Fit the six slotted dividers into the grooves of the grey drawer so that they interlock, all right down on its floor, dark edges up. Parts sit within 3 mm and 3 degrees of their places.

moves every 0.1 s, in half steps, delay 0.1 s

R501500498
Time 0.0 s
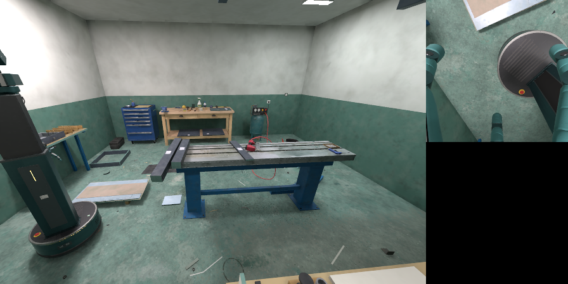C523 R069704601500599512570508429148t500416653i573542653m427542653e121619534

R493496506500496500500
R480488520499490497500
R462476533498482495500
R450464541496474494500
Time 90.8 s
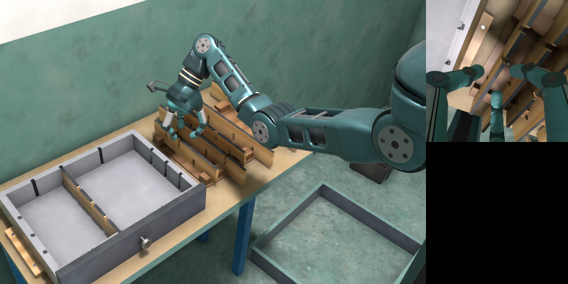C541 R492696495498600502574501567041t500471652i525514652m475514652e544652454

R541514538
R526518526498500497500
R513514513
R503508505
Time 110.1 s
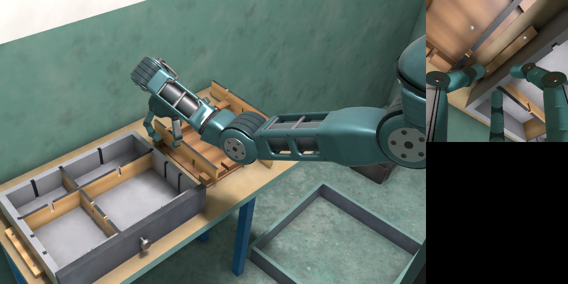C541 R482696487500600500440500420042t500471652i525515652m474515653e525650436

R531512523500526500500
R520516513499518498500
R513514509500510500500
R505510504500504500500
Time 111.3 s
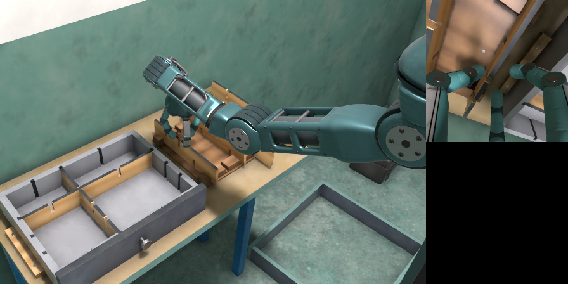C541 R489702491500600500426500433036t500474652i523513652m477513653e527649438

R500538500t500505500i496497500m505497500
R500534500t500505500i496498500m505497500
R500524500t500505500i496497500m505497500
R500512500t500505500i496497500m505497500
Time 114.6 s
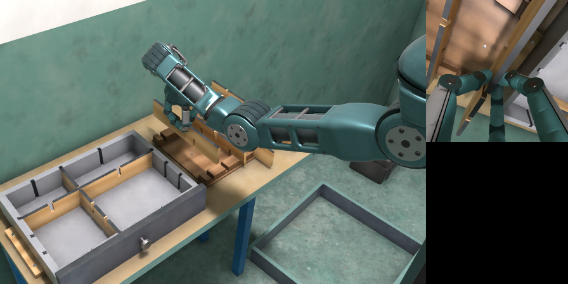C541 R488692491500600499426499433002t500485652i505503651m494503648e526646440

R479486504486522516500
R473496506483530522500
R464502506483538530500
R458506505482546535500
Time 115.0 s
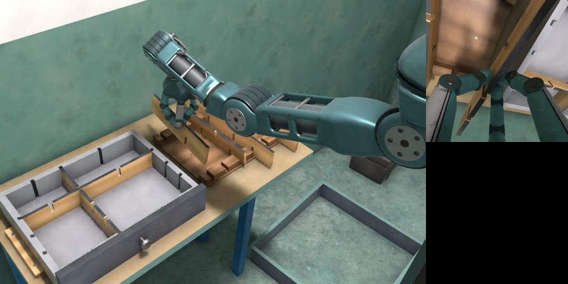C541 R483690492485598491416482449002t500485652i505503651m494503648e526637446

R453508504485550536500
R452508502489552535500
R451506501494554532500
R452506500497556525500
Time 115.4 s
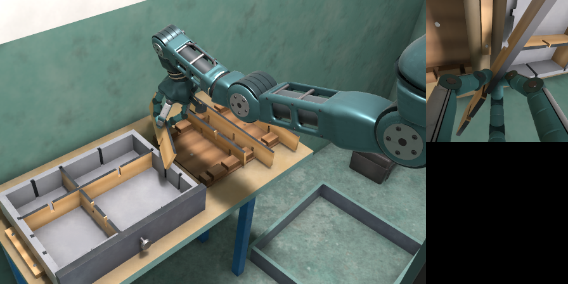C541 R471691493456590493412456486002t500485652i505503651m494503648e528638448

R452504495500560519500
R454504491501562513500
R459502488503562508500
R466500484501564502500
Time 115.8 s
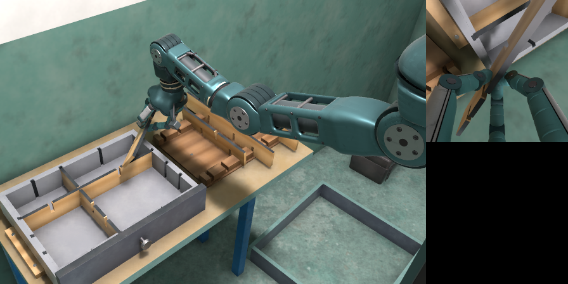C541 R461692492447583516421444524002t500485652i505503651m494503648e526642443

R473498479499564498500
R479496475498562497500
R488494470495562496500
R494494464492564495500
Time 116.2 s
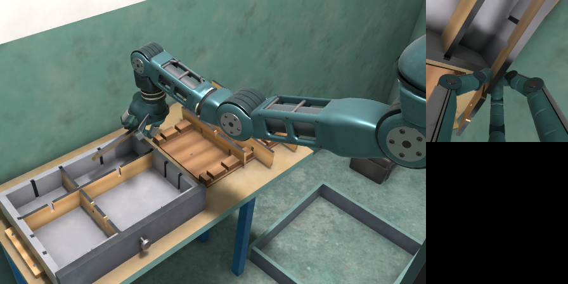C541 R456692488462584538440446559002t500485652i505503651m494503648e520639437

R500494462493564497500
R505494459493564497500
R507494455493562497500
R508494457491562496500
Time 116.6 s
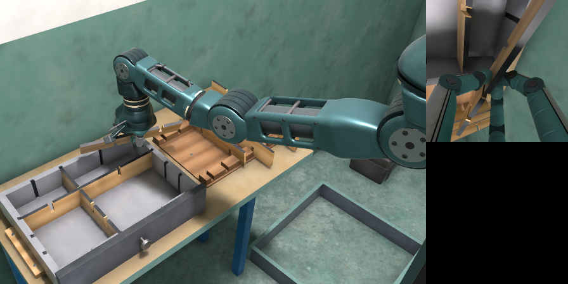C541 R456691480485587547474451583002t500485652i505503651m494503648e516638433

R508494457487562499500
R507492460484562501500
R504494462481560503500
R502496466475558506500
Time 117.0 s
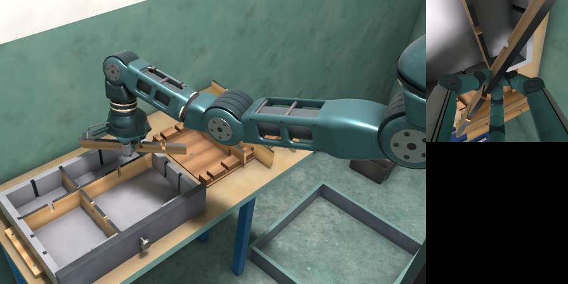C541 R458690470506592540514460591002t500485652i505503651m494503648e515635431

R501496471470556509500
R498496475469554515500
R496498479473548517500
R495502482476540515500
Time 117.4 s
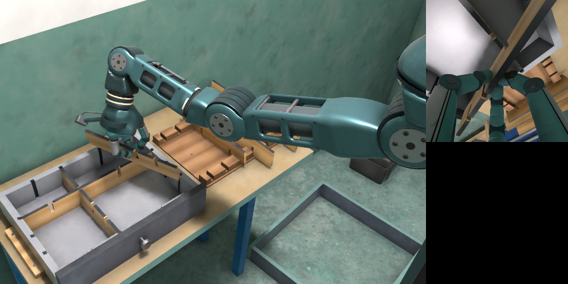C541 R458689463510598515554482582002t500485652i505503651m494503648e518639434

R498506485481532515500
R498510489485524514500
R498514494489516509500
R500516496494510506500
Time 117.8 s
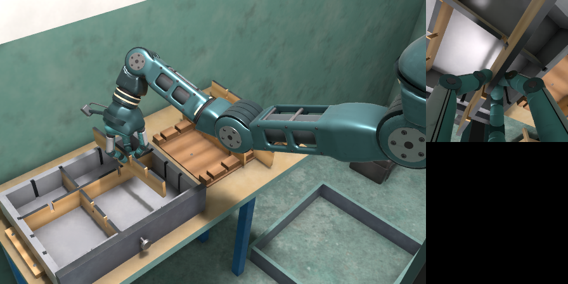C541 R457691460501600501572499570002t500485652i505503651m494503648e523646435

R501514497
R499508498
R499502498500500500500
hold
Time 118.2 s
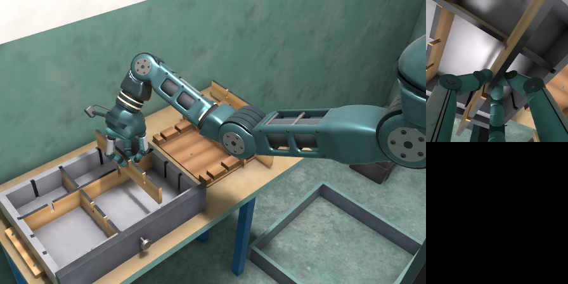C541 R457693459499600499574501567002t500485652i505503651m494503648e524648435

hold
hold
R500504500
R500508500501502502500
R500508500
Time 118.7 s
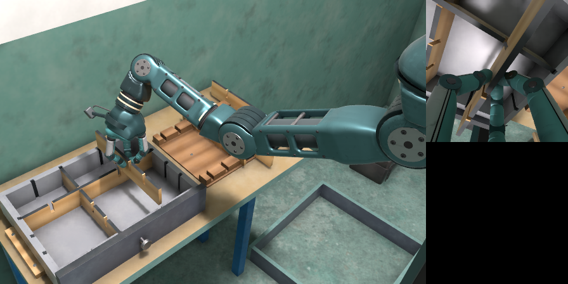C541 R457694459499600499574502567002t500485652i505503651m494503648e524649434

R500506500500500500500
R500506500
R500506500
R500506500
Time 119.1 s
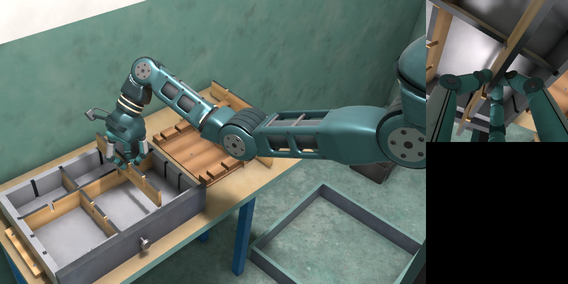C541 R456696459499600499574502567002t500485652i505503651m494503648e524649434

R502508499
R502510499
R500510500
R500506500
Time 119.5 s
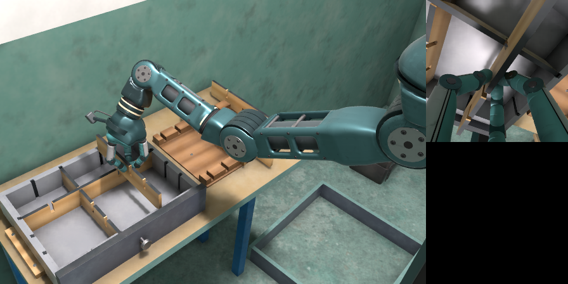C541 R457698459499600499574502567002t500485652i505503651m495503648e524650434

R500502500
hold
hold
R500506500
R500514500499500498500
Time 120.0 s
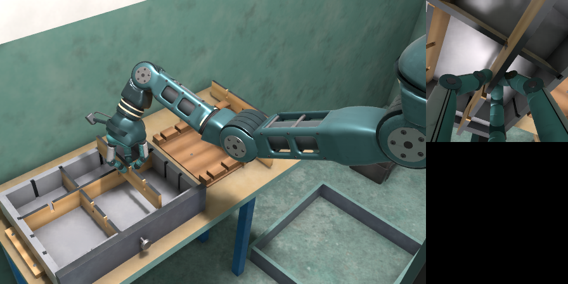C541 R457698459499600499574502567002t500485652i505503651m495503648e524650434

R500520500
R500524500
R500526500
R502526499
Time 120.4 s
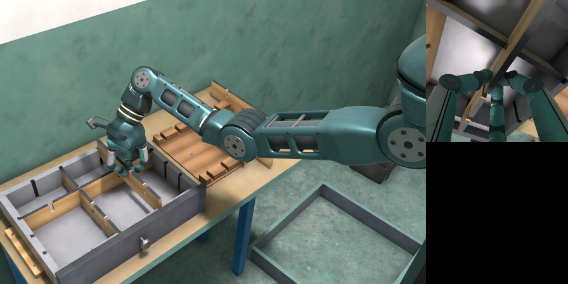C541 R457703459500600499574501567002t500485652i505503651m495503648e524650434

R500526500
R500524500
R500518500
R500514500
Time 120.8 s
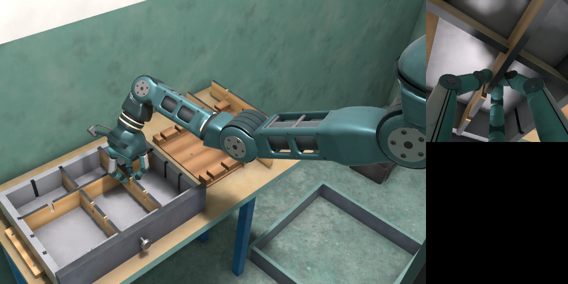C541 R457709459500600499574501567002t500485652i505503651m495503648e524650434

R500512500
R500508500
hold
hold
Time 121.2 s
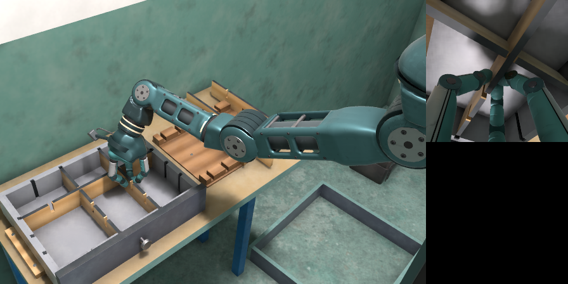C541 R457711459499600499574501567002t500485652i505503651m495503648e524650434

Rt500515492i484490488m514492490
R500502500t500501500i499500500m501500500
R500500500t500499500i501500500m499500500
R500496500t500499500i501501500m499501500
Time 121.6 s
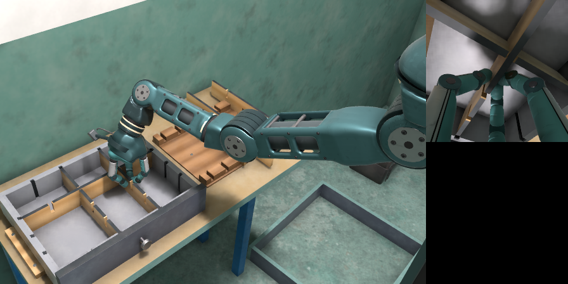C541 R457711459499600499574501567005t500483653i506504652m493504649e524650434

R500482500t500499499i501501499m499501499
R501466502t500498499i501501499m498501499
R504450510504492500500t500492499i512507499m491505501
R510442520510482496500t500485499i521512500m484510503
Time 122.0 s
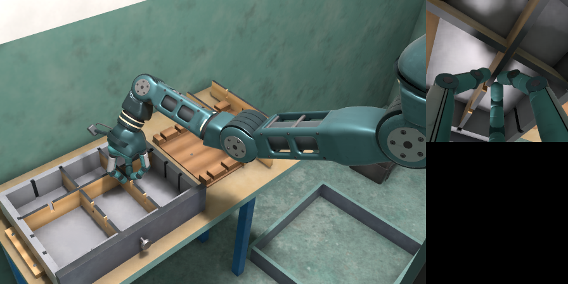C541 R457704460500600500573500569012t500479652i509505651m490505649e524650434

R519452540517466494500t500489500i517510501
R526468559523452492500t500496501i510506502m490506503
R529484567526446493500
R529496567526446493500t500502500i500500501m498501501
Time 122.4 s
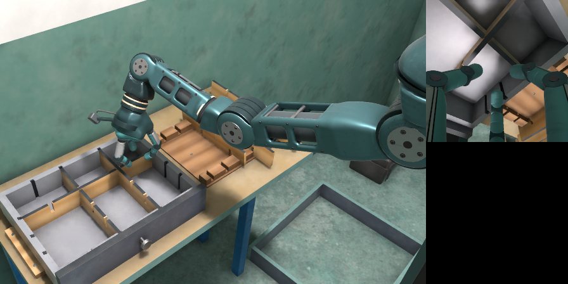C541 R462696472501599517547485587042t500470653i526515652m476514652e522642438

R530502566526446493500
R530500569527444494500
R531502571525444494500
R533502574523444492500
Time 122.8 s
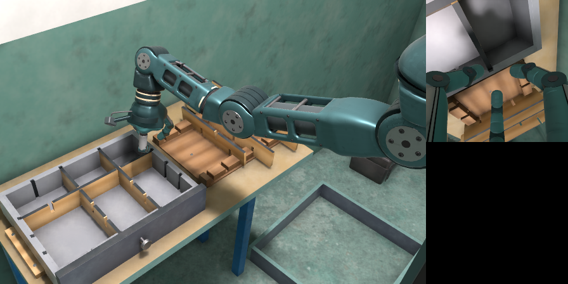C541 R469697487495594535507466594041t500471652i525515653m475514653e524639442

R537500576523444492500
R541500576522442490500
R547502574521442489500m499500500
R549500573517442486500
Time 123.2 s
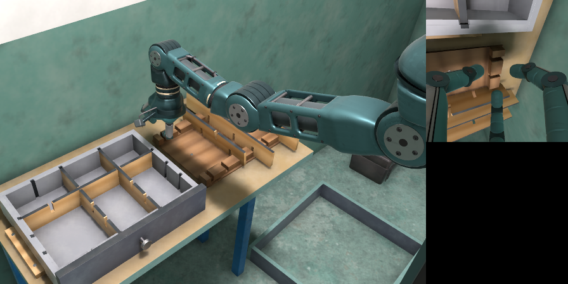C541 R478697504484588545466452581042t500471652i525515653m475514653e528640447

R556500569514442484500
R561498563511442481500
R568500554509444480500
R572500546508444479500
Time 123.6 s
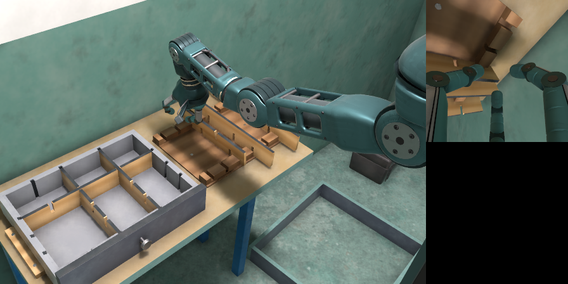C541 R491697518475587544429453553042t500471652i525515653m475515653e535642452

R572498539507442477500
R574498534505442475500
R574498531504444476500
R577500527505442478500
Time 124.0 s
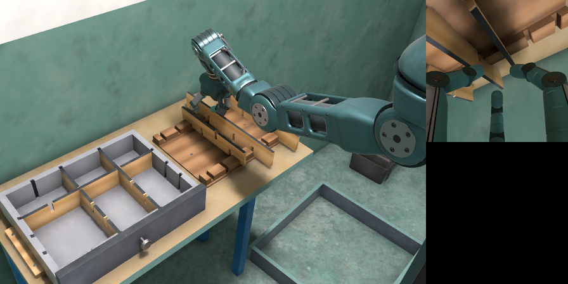C541 R507696526473590536407466515042t500471652i525515653m475515653e543648454

R577500527507442477500
R576500525507442477500
R572498523508442479500
R571500521509444480500
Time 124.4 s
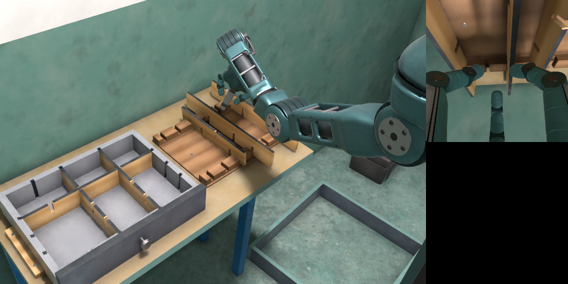C541 R524696532474592528406482472042t500471652i525515653m475515653e552656454

R563500521507450481500
R555502519508456483500
R544506517509464487500
R536512512506472491500
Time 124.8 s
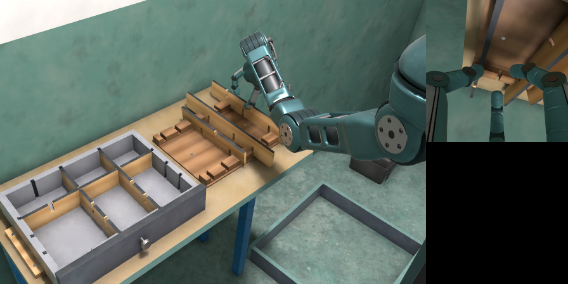C541 R537697536477594525419496441042t500471652i525515653m475515653e560662453

R523514507504482495500
R512514504502490496500
R506512501502494499500
R503508501502498499500
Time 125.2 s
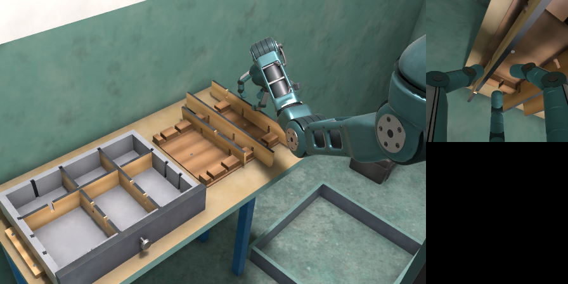C541 R540700537477594525426499433042t500471652i525515653m475515653e563664452

R500504500
hold
hold
R497512499t500502500i497498500m503498500
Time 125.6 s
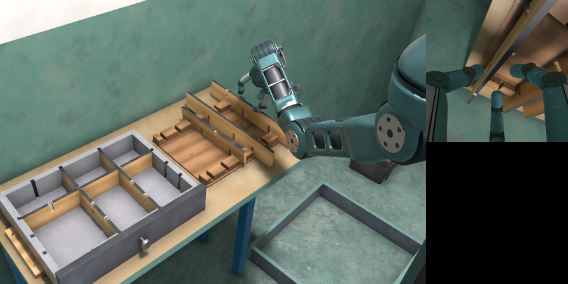C541 R540700537477594525426500433042t500471652i525515653m475515653e563664452

R496526498t500504500i495497500m505497500
R496536498t500504500
R497538499t500504500i495497500m505497500
R500532500t500504500i495497500m505497500
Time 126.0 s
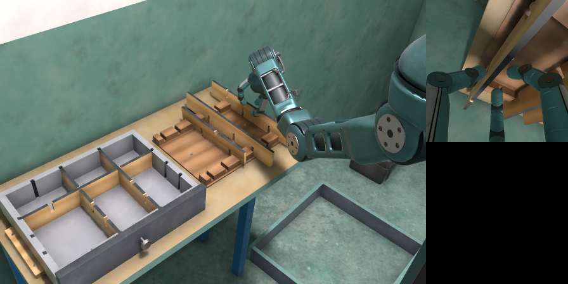C541 R540707537477594525426500433032t500475652i521512653m479512653e563666450

R502522499t500504500i495497500m505497500
R502512499t500504501i495497500m505497500
Rt500504501i495497500m505497500
Rt500505500i495497500m505497500
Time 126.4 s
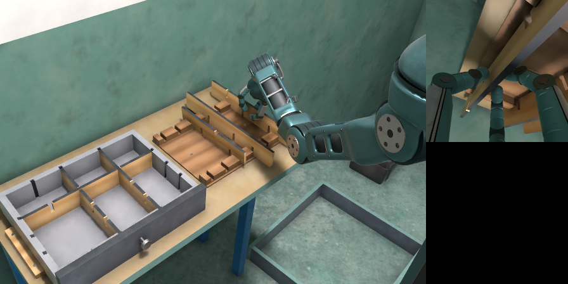C541 R540710537477594525426500433020t500480653i515509653m485509653e563666450

Rt500506500i495497500m505497500
Rt500506500i495497500m505497500
Rt500506500i495497500m505497500
Rt500500499i499499499m506497499
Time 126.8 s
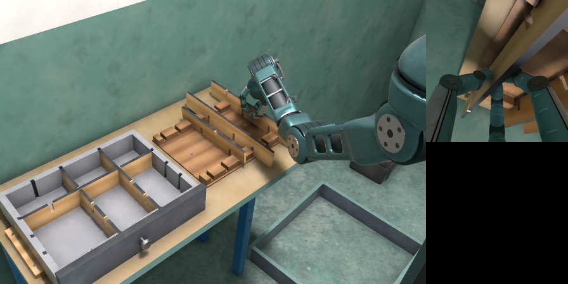C541 R540710537477594525426500433010t500484654i510506654m489506654e563666450

Rm506496499
Rt500510496i491495495m509495495
Rt500521490i478488486m520488485
Rt500530483i469482475m530483473
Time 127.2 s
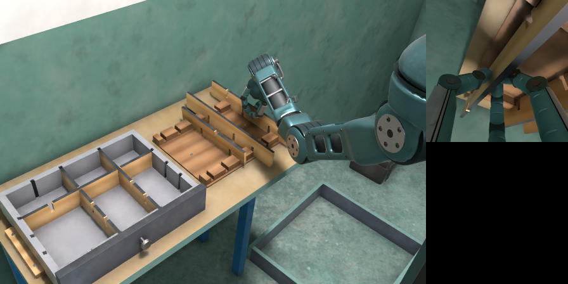C541 R540710537477594525426500433004t500484653i507504651m494504652e563666450

Rt500532480i469482472m532482470
hold
hold
R500492500
